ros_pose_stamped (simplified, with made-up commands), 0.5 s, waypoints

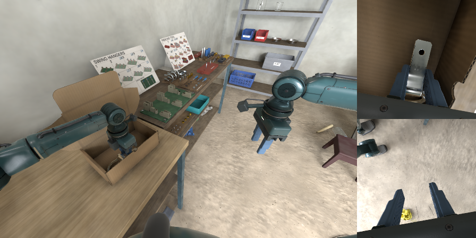R 404 -307 169, 0 1 -100, 98 -18 0, 44. L 515 155 40, -1 0 -100, -68 -73 0, 26. Base. Camera 115 -10 537, 77 -9 -63, -12 -99 0
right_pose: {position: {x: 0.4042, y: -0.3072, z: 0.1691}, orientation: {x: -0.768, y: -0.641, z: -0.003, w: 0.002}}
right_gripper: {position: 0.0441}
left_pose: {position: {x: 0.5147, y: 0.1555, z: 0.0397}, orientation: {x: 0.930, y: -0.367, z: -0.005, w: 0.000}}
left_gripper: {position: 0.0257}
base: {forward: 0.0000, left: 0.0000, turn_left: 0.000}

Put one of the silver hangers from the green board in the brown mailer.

right_pose: {position: {x: 0.4035, y: -0.3075, z: 0.1696}, orientation: {x: -0.768, y: -0.641, z: -0.003, w: 0.002}}
left_pose: {position: {x: 0.5198, y: 0.1497, z: 0.0211}, orientation: {x: 0.930, y: -0.367, z: -0.003, w: 0.001}}
left_gripper: {position: 0.0378}
